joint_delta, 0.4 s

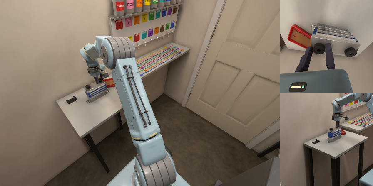R joints 22 42 17 77 -33 74 -47, 645 -126 121, 0 0 -100, -40 92 0, 38. Torso joints 463. Base. Camera -1 127 635, 52 -50 -69, -70 -72 0

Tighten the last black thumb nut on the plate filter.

R584508621523410504060501 B500500500
